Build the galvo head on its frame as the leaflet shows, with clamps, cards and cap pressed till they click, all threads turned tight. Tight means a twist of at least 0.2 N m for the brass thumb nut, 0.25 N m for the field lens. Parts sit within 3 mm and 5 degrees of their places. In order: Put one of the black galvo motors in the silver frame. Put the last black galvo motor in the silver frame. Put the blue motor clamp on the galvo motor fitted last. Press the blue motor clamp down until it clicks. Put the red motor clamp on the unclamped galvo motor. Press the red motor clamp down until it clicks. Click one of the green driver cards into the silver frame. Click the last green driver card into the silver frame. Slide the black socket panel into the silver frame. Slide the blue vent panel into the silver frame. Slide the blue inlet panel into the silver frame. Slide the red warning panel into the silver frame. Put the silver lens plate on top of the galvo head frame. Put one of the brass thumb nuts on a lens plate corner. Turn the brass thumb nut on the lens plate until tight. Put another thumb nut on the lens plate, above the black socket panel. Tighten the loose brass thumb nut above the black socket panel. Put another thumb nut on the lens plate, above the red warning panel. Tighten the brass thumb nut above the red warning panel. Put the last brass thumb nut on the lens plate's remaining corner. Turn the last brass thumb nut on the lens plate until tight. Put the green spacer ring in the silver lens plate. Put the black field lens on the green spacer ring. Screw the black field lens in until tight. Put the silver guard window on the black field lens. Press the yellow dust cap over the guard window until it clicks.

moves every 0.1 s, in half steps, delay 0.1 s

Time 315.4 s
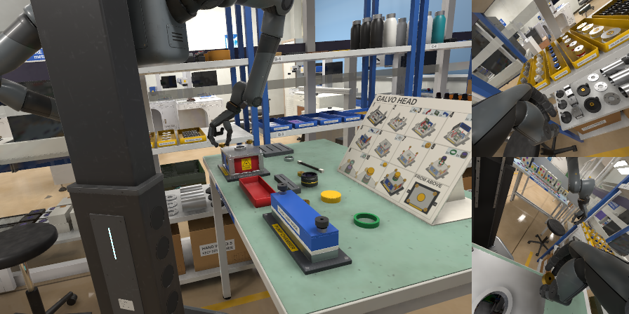C516 R482565542501600501400501500027t517525624i525568624m506568625r487540566e538445508 L360572554500600500545500411012t516468623i525439624m506439625r487460567e320486467

hold
R500500500500502500500t500505500i500497501m500496500
R500500500500504500500
R500500500500506500500t500501500i500499500m500499500
R500500500500510500500t501509498i500498499m500497499r500500499
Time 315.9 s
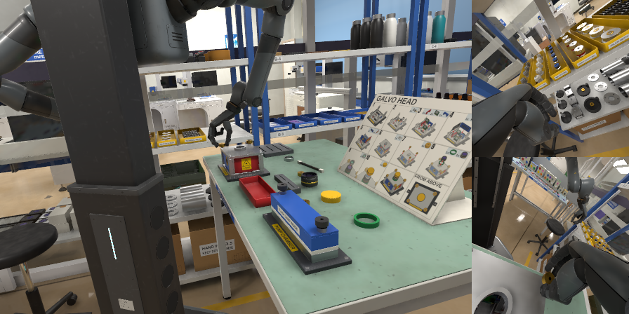C516 R482565542501600501400501502023t517527624i525567625m506566625r487540566e539445508 L360572554500600500545500411012t516468623i525439624m506439625r487460567e320486467

R497500499500524500500t500502500i500498500m500499500r500500501
R496500499500542500500t500502500
R494500500501564502500t501508498i500498499m500498499r500500499
R495500497501582502500t501503499i500499500m500500501r500500499
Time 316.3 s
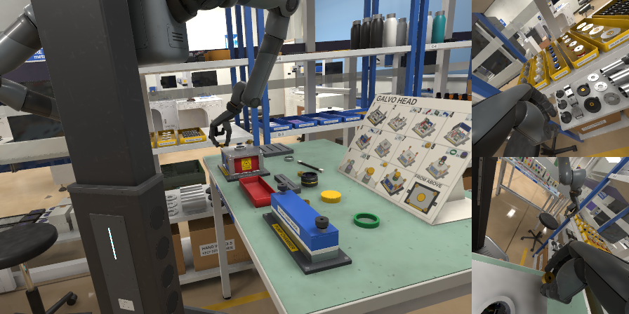C516 R482566542501600501402501520021t516527624i525565625m506564625r487540567e543447503 L360572555500600500545500411012t516468623i525439624m506439625r487460567e320486467

R496500495500588500500t502505499m500501500r500499500e549598368
R497498499500590500500m500501500r500500501
R499498503502594499500t502505500
R499498504502602499500e484598413
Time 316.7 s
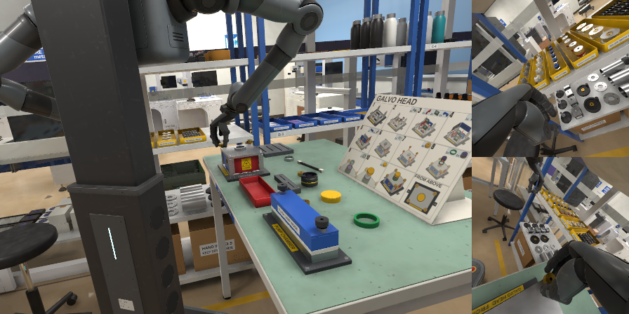C516 R481566541500600499432501573021t516527624i525564625m506565625r487540566e553465478 L360571554500600500545500411012t516468623i525439624m506439625r487460567e320486467

R499500504502612499500t501505499m500499500
R502500506502618499500e452598467
R499498504502618499500m500498500
R499498504501620497500e419600502
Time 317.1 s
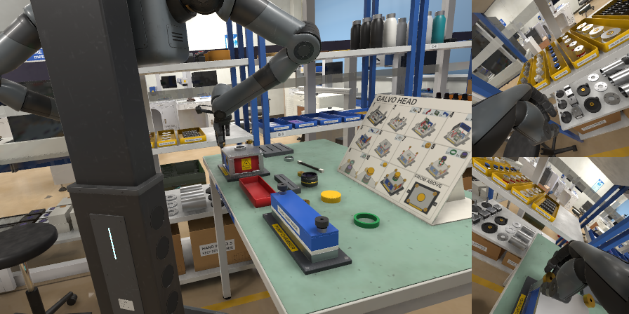C516 R481566542500600499492501600019t517529624i525564625m506565625r487540567e547486465 L360572554500600500545500411012t516468623i525439624m506439625r487460567e320486467

R499498504501614497500t501505499
R499498503501592497500i500500499
R498498501499564498500e441546512
R500500500499534498500m500498499
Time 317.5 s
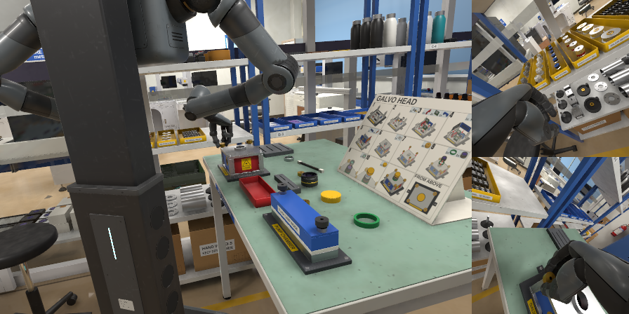C516 R481566542499600500568500573019t516528624i525564625m506565625r487540567e530504465 L360572554500600500545500411012t516468623i525439624m506439625r487460567e321486467

Rm500497499
Ri500499500
Rm500497499
Rt501505499
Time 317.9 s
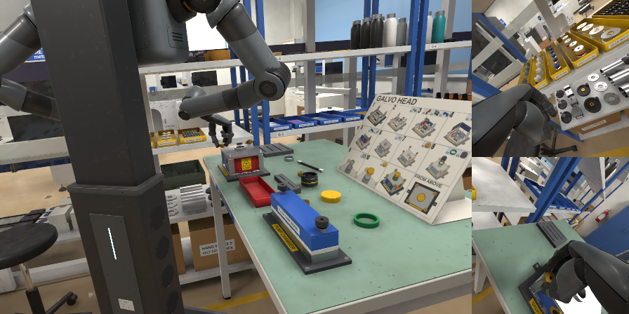C516 R481566542500600500582500557019t517529624i525565624m506565625r487540567e526507466 L360572554500600500545500411012t516468623i525439624m506439625r487460567e320486467

hold
R501498502m500496499
R503498501
Ri500498500m500496498
hold
R501500502500502500500
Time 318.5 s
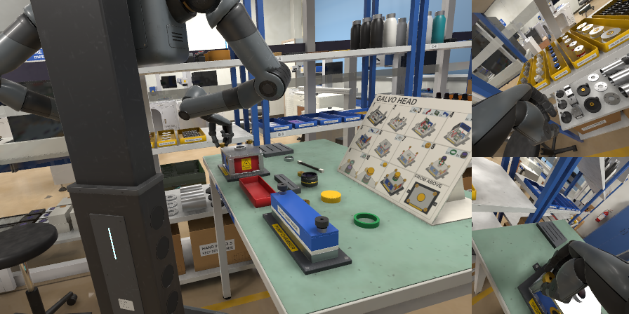C516 R482566542500600500582500557019t517529624i525564625m506564625r487540567e526507466 L360572554500600500545500411012t516468623i525439624m506439625r487460567e320486467

hold
Rt501501499i500504500m500502499
Ri500505500m500503499
Rt501500499i500505500m500504499
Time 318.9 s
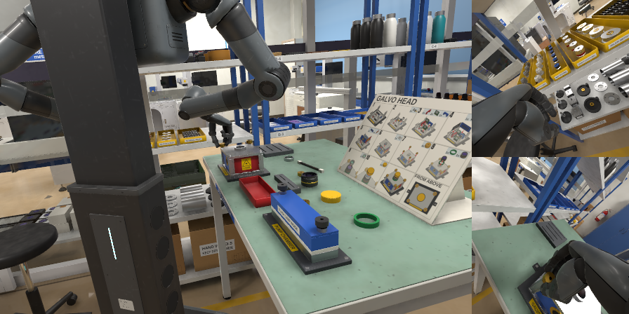C516 R482566542500600500583500556021t517528624i525566625m506565624r487540567e526507466 L360572554500600500545500411012t516468623i525439624m506439625r487460567e320486467

Rt501500499i500502500m500503500
Rm500502501
Rt501500499
hold
Rt500499500
hold
Rt499499501e509492508
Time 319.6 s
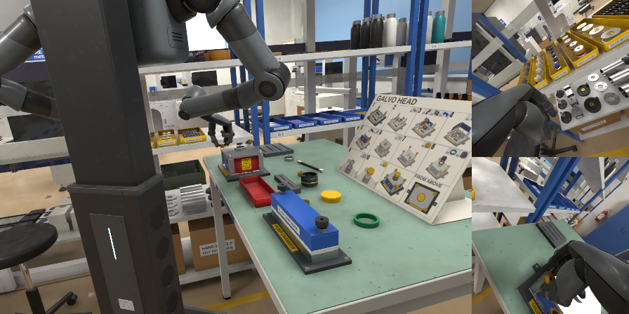C516 R482566542500600500583500556026t518526622i526569625m506569624r487540567e526507466 L360572554500600500545500411012t516468623i525439624m506439625r487460567e320486467

R499500498e523478528
Re530466543
Re530460549
Re528458550
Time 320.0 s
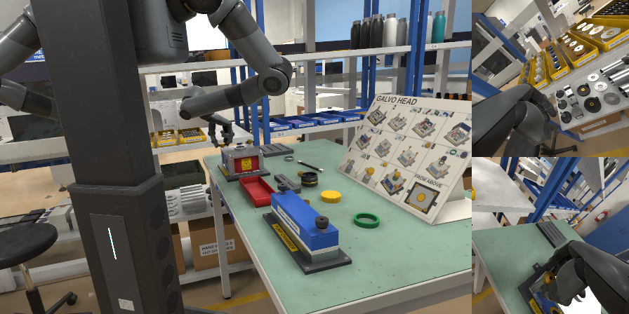C516 R482566542501600500583499556027t517525623i526569625m506569624r487540567e530503471 L360572554500600500545500411012t516468623i525439624m506439625r487460567e320486467

Re524458549
Re514472533
hold
hold
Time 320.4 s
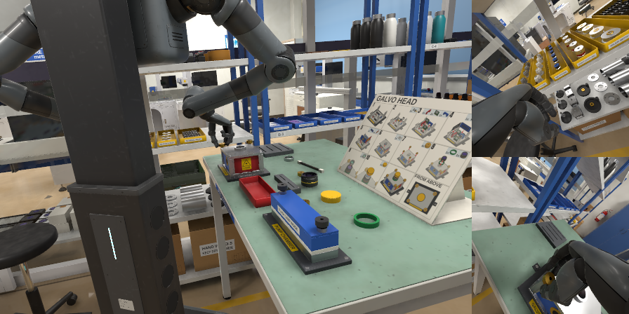C516 R482566542501600500583499556027t517525623i526569625m506569624r487540567e534495481 L360572554500600500545500411012t516468623i525439624m506439625r487460567e321486467

hold
R500500500500496500500
R500500500500492500500
R502500499500476500500
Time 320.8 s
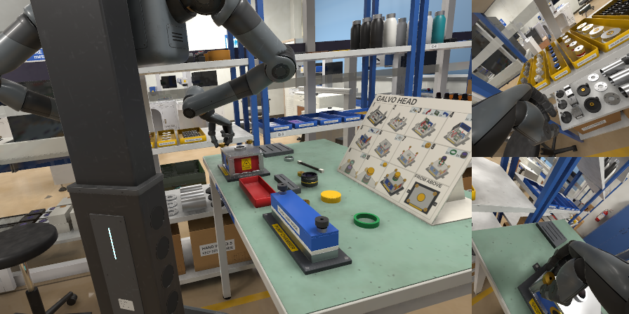C516 R482566542500600500582500557027t517525623i526569625m506569624r487540567e535495481 L360572554500600500545500411012t516468623i525439624m506439625r487460567e320486467

R500500500500456500500
R500500500500426500500e551440495
R500498500500400500500
R501498497501386502500e560408485
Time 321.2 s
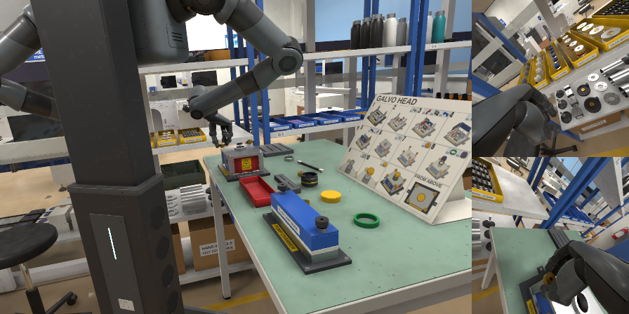C516 R482566542501600500560499580027t517525623i526569625m506569624r487540567e541488480 L360572554500600500545500411012t516468623i525439624m506439625r487460567e320486467

R501500496501384502500
R501500497501382502500e537414499
R499500498499380503500
R501500497498384501500
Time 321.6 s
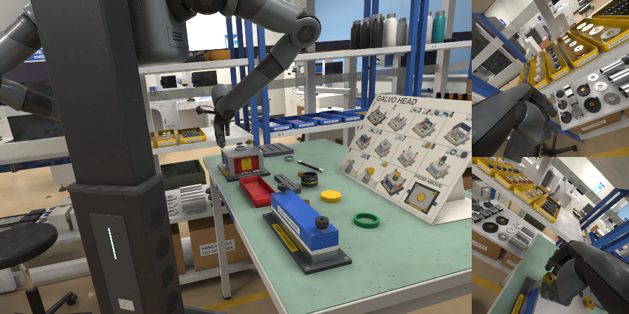C516 R482566542501600501479499598027t517525623i526569625m506569624r487540567e551470479 L360572554500600500545500411012t516468623i525439624m506439625r487460567e321486467

R502498499501384502500
R503498501499382503500
R503498501498382501500e458454595
R503498503498382501500
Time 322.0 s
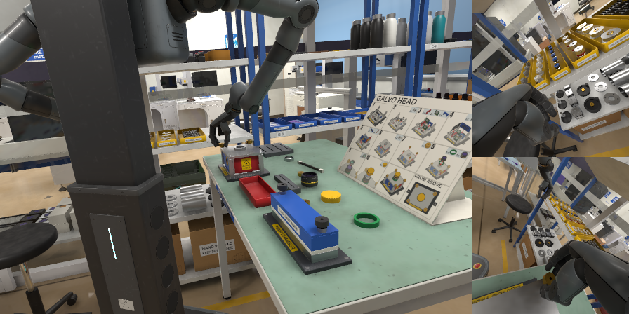C516 R482566541501600501412500547027t517525623i526569625m506569624r487540567e550456490 L360572554500600500545500411012t516468623i525439624m506439625r487460567e320486467

R504500501497382499500
R503500501497380499500
R501500502497380499500
R499498504500384500500e427516562
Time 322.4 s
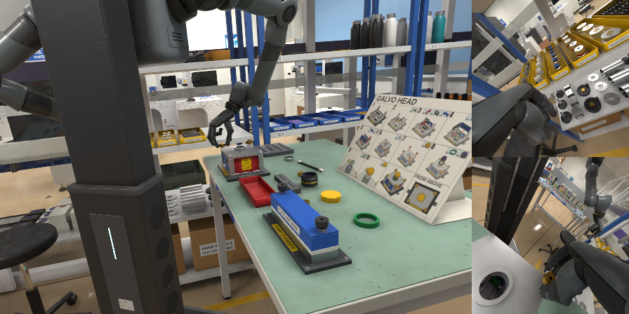C516 R482566542500600502404501474027t517525623i526569625m506569624r487540567e538453508 L360572554500600500545500411012t516468623i525439624m506439625r487460567e320486467

R499498504500388500500
R501500502499412498500
R499500503499440498500
R498500501499470498500
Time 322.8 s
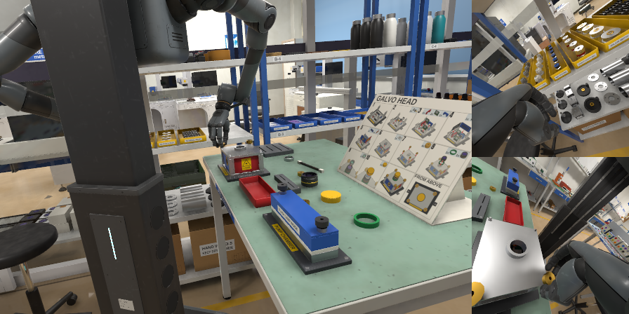C516 R482565542499600501454501411027t517525623i526569625m506569624r487540567e524455519 L360572554500600500545500411012t516468623i525439624m506439625r487460567e320486467

hold
R500500500500498500500
hold
hold
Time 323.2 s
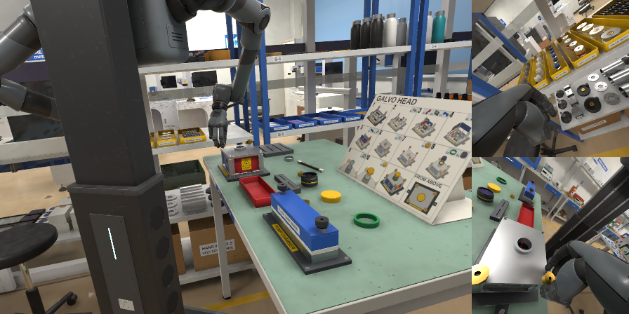C516 R482565542500600501472501404027t517525623i526569625m506569624r487540567e521454521 L360572554500600500545500411012t516468623i525439624m506439625r487460567e320486467

hold
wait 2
R499500498
hold
hold
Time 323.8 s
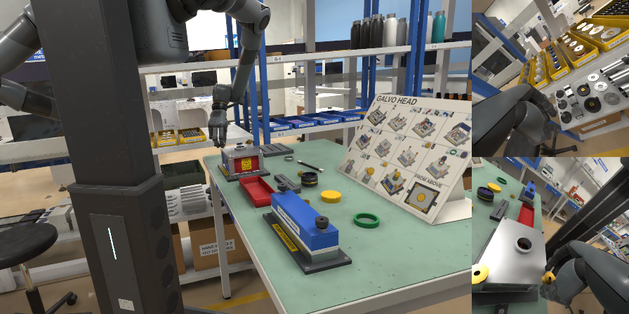C516 R482565542500600501472501404027t517525623i526569625m506569624r487540567e521455521 L360572554500600500545500411012t516468623i525439624m506439625r487460567e320486467

hold
R500500500500504500500t500504500i500495500m500496500
R500500500500506500500t501513497i499493498m500495498r500500499
R500500500500506500500t500501500i500498500m500499500r500500499
R499500498500510500500t500506498i500497499m500498499
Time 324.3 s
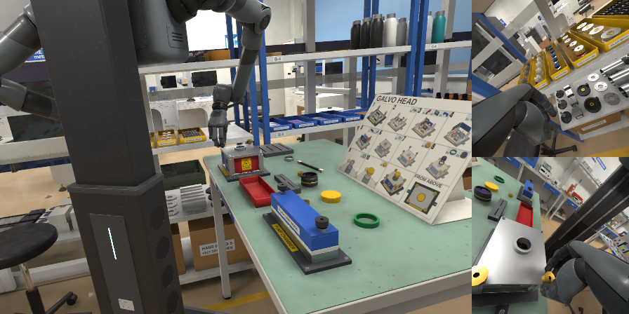C516 R482565542500600501470501405021t517528623i525565624m506566624r487540567e521455521 L360572554500600500545500411012t516468623i525439624m506439625r487460567e320486467

R499500496500522500500t502521493i499489497m500491497r500500498
R499500496500540500500t505536484i498481493m500483493r500500497
R499500496500570500500t506540481i498480492m500483492
R499498496500594500500t506537483i498481493m500485494r500500497
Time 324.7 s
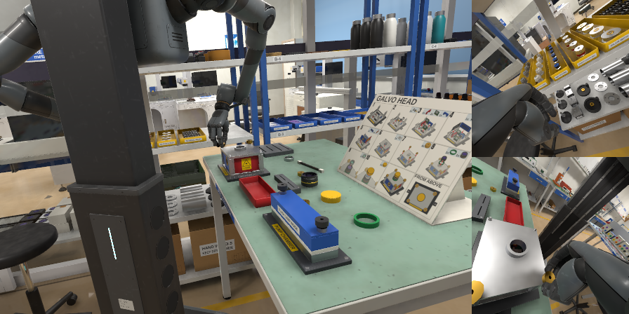C516 R482566542501600501449501414016t516530622i525563624m506562623r487540564e525455519 L360572555500600500545500411012t516468623i525439624m506439625r487460567e320486467

R498498494501608502500t506533486i499483494m500488495r500500497
R496498495501614502500t506528489i499486496m500490496e574494429
R496500495501616502500t505521493i499490497m500493498r500500497
R495500497500614500500t505515496i499493498m500497499
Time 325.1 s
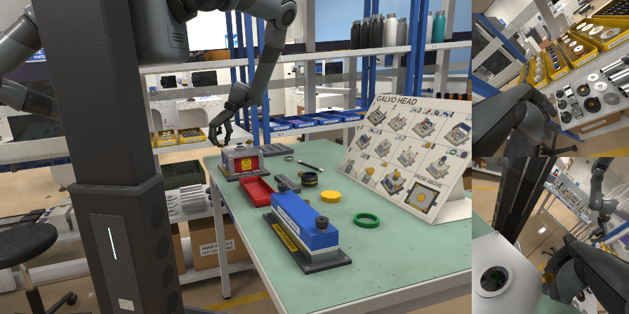C516 R482566542501600501406501466016t515530623i525563624m506562623r487540561e539454506 L360572555500600500545500411012t516468623i525439624m506439625r487460567e320486467

R495500497500614500500t504511498i500495499m500499500r500501497
R495500497501616502500t503508498i500497499m500500499
R495500497501614502500t502506499i500498500m500501501
R496500499501614502500t502505499i500499500m500502501r500501499
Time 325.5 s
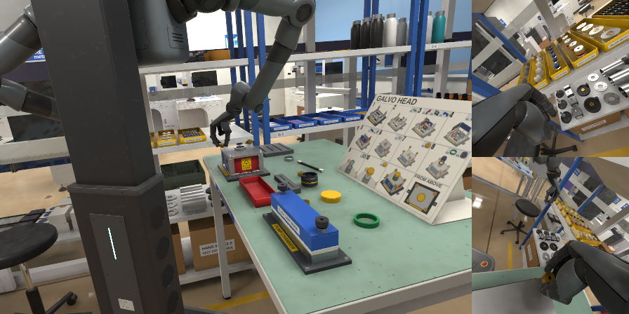C516 R482566542501600500418500557018t516529623i525564624m506563623r487541558e550456491 L360572554500600500545500411012t516468623i525439624m506439625r487460567e320487467

R496500499500614500500t503507498i500498499m500500501r500501500e505562448
R496500501502614499500t503509498i500497499m500498499
R497500503502614499500t503508498r500501500e478574490
R499500503501614497500t501511497i500495499m500494497
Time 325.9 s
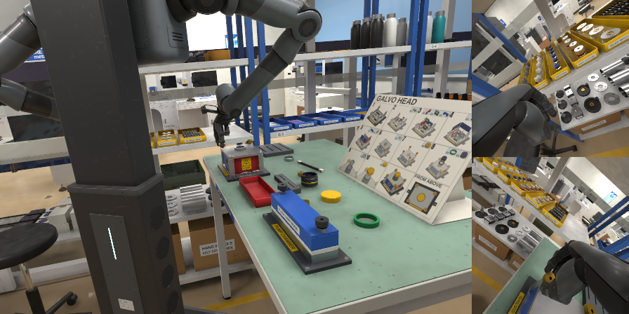C516 R482566542500600500476500597018t518529623i525563624m506565625r487542557e552468480 L360571554500600500545500411012t516468623i525439624m506439625r487460567e320486467

R499500504501612497500t501515496i499493498m500492497e452584515
R501500502499608498500t501516496m500492497
R501498502499584498500e450564513
R500498500501558497500t501514496
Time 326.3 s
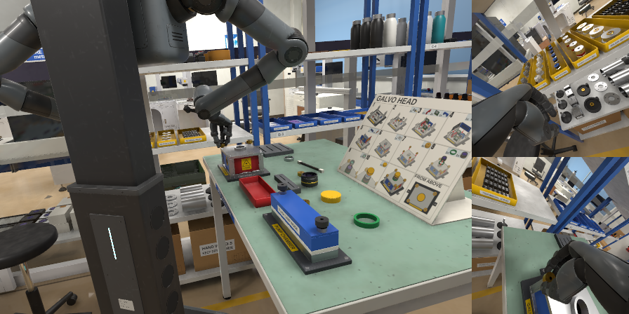C516 R481566542500600500560500580016t518531623i525562624m506564624r486543557e543484482 L360572554500600500545500411012t516468623i525439624m506439625r487460567e320486467

R500500500501530497500t501510497i500496499m500494498r500500499
Rt501504499i500499500m500497499
Rt501503499r500500501
Rt500502500i500499500m500498499r500499502
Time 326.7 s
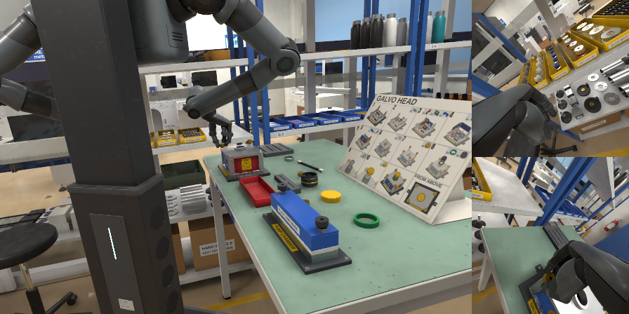C516 R481566542501600500574499567017t517530623i525563624m506564624r486543556e537490483 L360572554500600500545500411012t516468623i525439624m506439625r487460567e321486467

Rt500502500i500499500
R500500500500498500500t500501500i500499500m500499500r500500499
R502500499500492500500t500500499i500501500m500501500
R501500497500476500500t500499500
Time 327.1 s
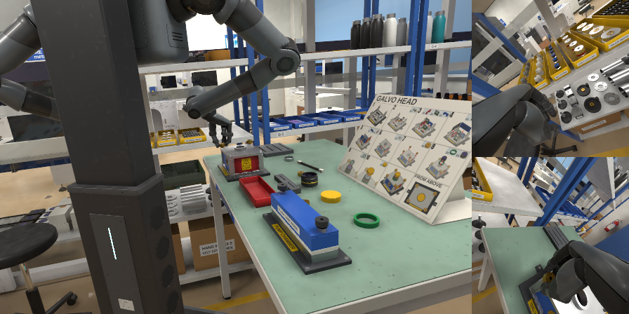C516 R482566542501600500573499568019t517529624i525563625m506565625r487542557e538490483 L360572554500600500545500411012t516468623i525439624m506439625r487460567e321486467

R499500498500456500500t500498500i500502500m500502500e529464499
R500500500500426500500t500498500i500503500m500503500
R500500500501400502500t500498500e555420487
R501500497501386502500
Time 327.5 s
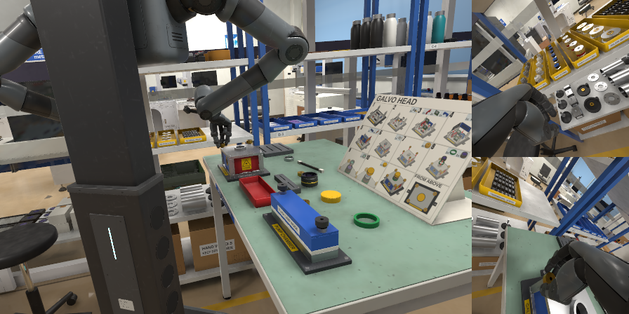C516 R481566542501600500539499592024t518526623i525566625m506568625r486543557e543483482 L360572554500600500545500411012t516468623i525439624m506439625r487460567e320486467

R501498496498384501500e539416492
R501498497498382501500i500501500r500499504
R500498500499380503500r500498506e513428523
R500500500499382503500t499499500i500501500r500498508
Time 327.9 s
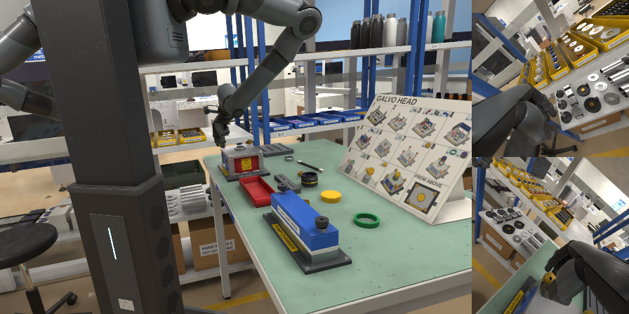C516 R482566542502600500456500590025t518526623i525567625m506569625r487542558e552466481 L360572554500600500545500411012t516468623i525439624m506439625r487460567e320486467

R502500499499384503500i500501500
R503498501499382503500r500500504e469464575
R503498501500382500500r500500502
R503500501498382501500
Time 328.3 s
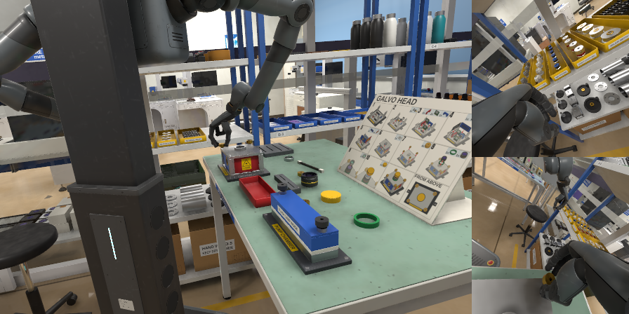C516 R482566542501600501403500524027t517525623i525568625m506569625r487540566e549455493 L360572554500600500545500411012t516468623i525439624m506439625r487460567e320486467

R503500501498382501500
R501498502497382499500
R501498502499382498500
R499498503499382498500
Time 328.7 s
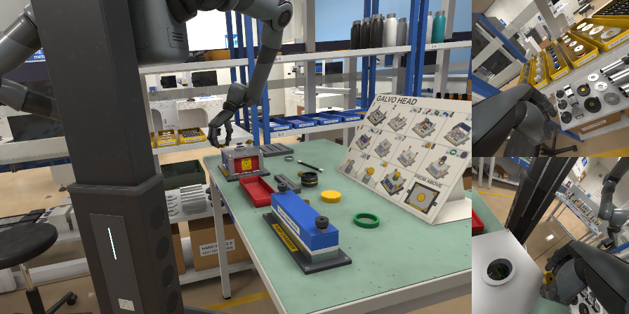C516 R482566541500600501419501441027t517525623i525568625m506569625r487540566e537455509 L360572554500600500545500411012t516468623i525439624m506439625r487460567e320486467

R497500503499390498500
R497500505499412498500
R499500503498440501500e462506520
R498500501498470501500
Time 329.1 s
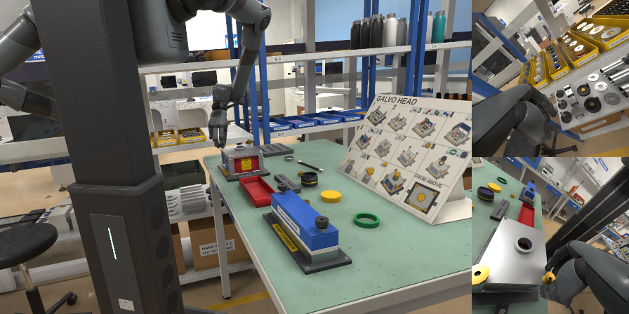C516 R482566542500600501472501404027t517525623i525568625m506569625r487540566e521455521 L360572554500600500545500411012t516468623i525439624m506439625r487460567e320486467

R500500500500490500500
hold
hold
R497500499499504498500t500503500i500497500m500497500
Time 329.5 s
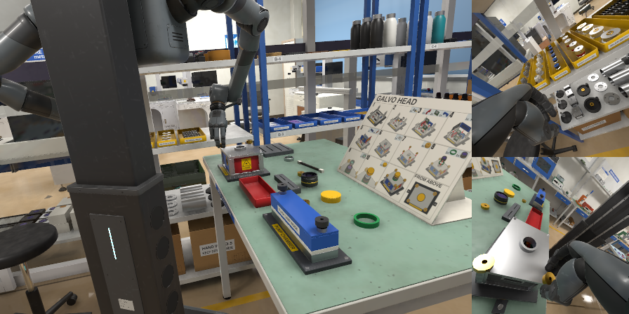C516 R483565542500600501486501401027t517525623i525568625m506569625r487540566e519456522 L360572554500600500545500411012t516468623i525439624m506439625r487460567e320486467

R497500499499506498500t500505499i500497499m500497499
R500500500500508500500t502522493i499489497m500489496r500500498
R502500499501510502500t500501500i500499500m500499500r500500501
R501500497500522500500t502517495i499492498m500493498r500500499
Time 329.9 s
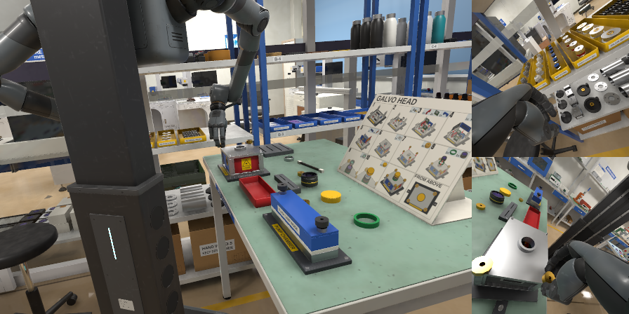C516 R482566542501600501482501402019t517529623i525564624m506565623r487540566e520456521 L360572554500600500545500411012t516468623i525439624m506439625r487460567e320486467

R499500496500540500500t504532487i499485495m500485494r500500497
R499500496500570500500t506539481i499482493m500482491r500500497
R499500496500594500500t505534485i499485494m500486493r500500497
R496500495501610502500t505529488i499486496m500487495r500500497
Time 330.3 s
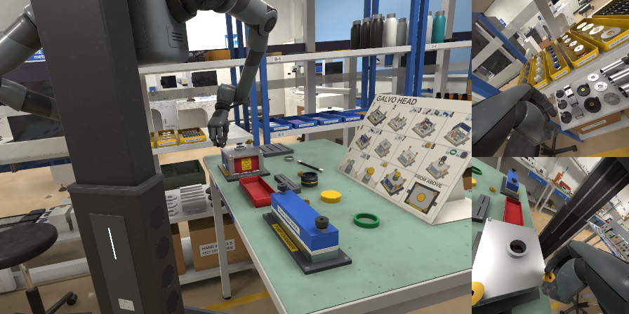C516 R482566542501600501454501411015t516531623i525562624m506563623r487540563e526457517 L360572555500600500545500411012t516468623i525439624m506439625r487460567e320486467

R496500495501614502500t504524491i499489497m500490496
R495500497500614500500t504518494i499492498m500493497r500500497
R495500497500614500500t503513496i500495498m500495498r500501497
R495500497501614502500t503509498i500497499m500497499
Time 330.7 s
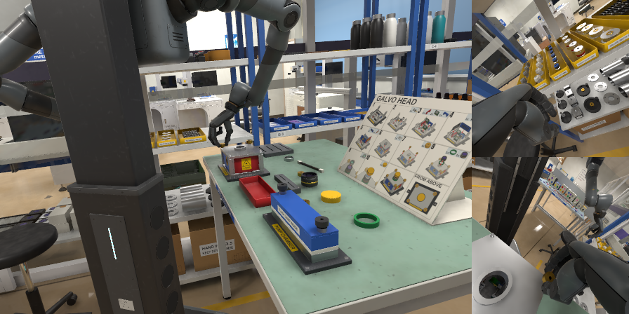C516 R482566542501600500401501483016t516530623i525562624m506563623r487540560e541456503 L360572554500600500545500411012t516468623i525439624m506439625r487460567e320486467

R496500499501614502500t502507499i500498500m500498500r500501498
R496500499500614500500t502506499i500499500m500499500r500501499
R496500499502614499500r500501499
R496500501502614499500t502506499
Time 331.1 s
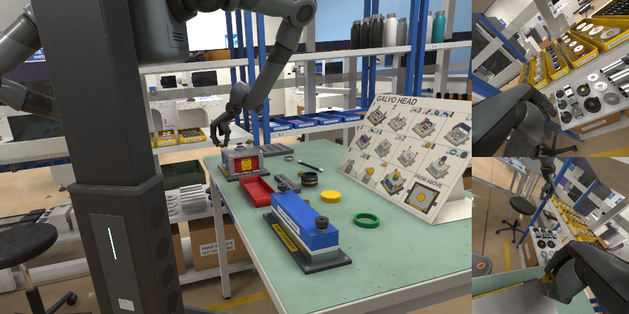C516 R482566542501600500421501562018t516529623i525563624m506564624r487542557e550456490 L360571554500600500545500411012t516468623i525439624m506439625r487460567e320486467

R496500501500614500500t502505499i500499500
R496500501500614500500m500499500r500500501
R499500503502614499500r500500502
R499500503501612497500e463582507
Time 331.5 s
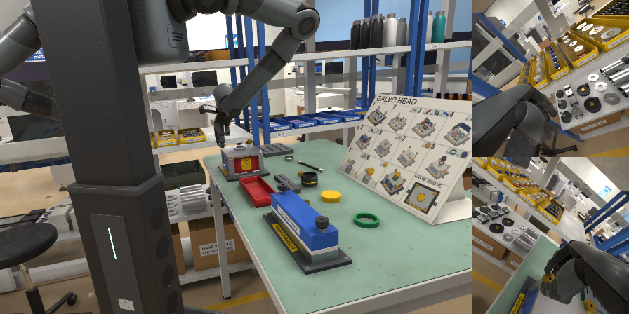C516 R482566542500600500494500600018t516528623i525563624m506564624r487542557e551466483 L360572554500600500545500411012t516468623i525439624m506439625r487460567e320486467

R499500503501606497500i500500499
R498500501501584497500t502504499r500499501e457564516
R498500501499556498500r500499501
R500500500499528498500t502507499i500497500m500497499
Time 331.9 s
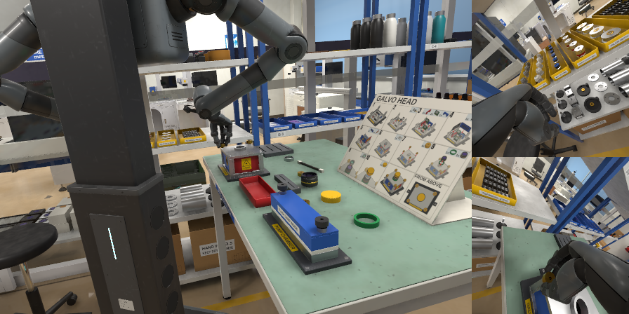C516 R482566542500600500558500582019t517529623i525564624m506565625r487542559e543482484 L360572554500600500545500411012t516468623i525439624m506439625r487460567e321486467

R500500500t501512497i500495499m500494498
Rt501515496i499493499m500492497r500501499
Rt501510497i500495499m500495498r500501498
Rt501507498i500496499m500496498
R500500500500502500500t500505499i500498499m500497499r500501498
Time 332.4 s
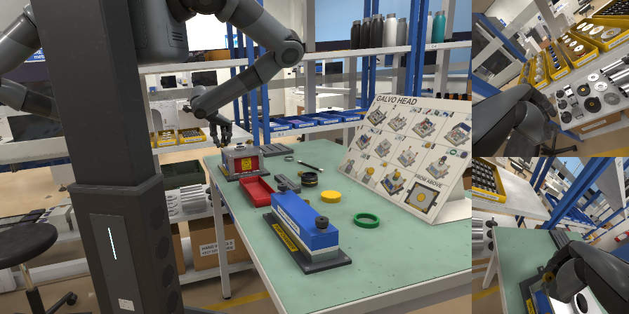C516 R482566542501600500564499577017t517530623i525563624m506564624r487542558e541485485 L360572554500600500545500411012t516468623i525439624m506439625r487460567e321486467

R500500500500500500500t500503500i500499500m500498500r500500499
R500500500500496500500t500501500i500500501m500500501r500500501
R500500500500484500500t500500499i500501500m500501500
R500500500500468500500t500499500i500502500m500502500
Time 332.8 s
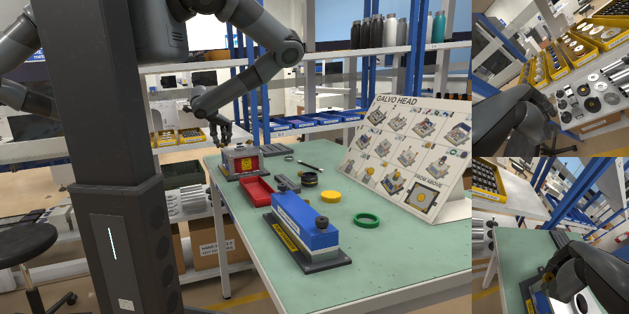C516 R482566542501600500562499578019t517529624i525564625m506565625r487542558e541485485 L360572554500600500545500411012t516468623i525439624m506439625r487460567e321486467

R500502500501442502500t500498499i500502499m500502499e532454494
R500500500501412502500t500498500i500503500m500502499
R499500498500392500500t500498500e543420489
R501500497500382500500m500501500
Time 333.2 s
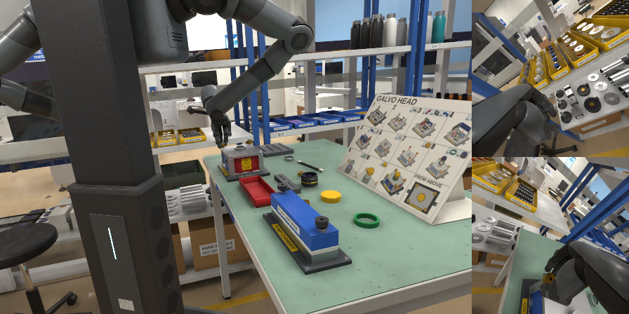C516 R481566542501600501517499599024t517526623i525567624m506567624r487543559e547476484 L360572554500600500545500411012t516468623i525439624m506439625r487460567e320486467

R501498497501382502500t500499500e524424503
R501498497499382503500
R502500499498382501500i500501500r500498504
R502500499498382501500r500498506
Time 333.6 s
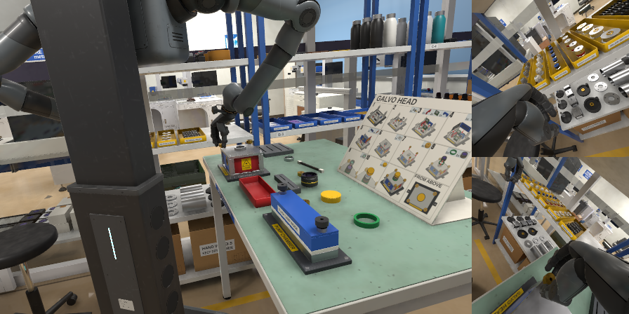C516 R481566542501600501444500583026t517526623i525567625m506568624r487543559e552461485 L360572554500600500545500411012t516468623i525439624m506439625r487460567e320486467

R502498499498382501500r500499505
R504498499498382501500r500500504
R504500501498380501500t499500500r500500502
R503500501498382501500
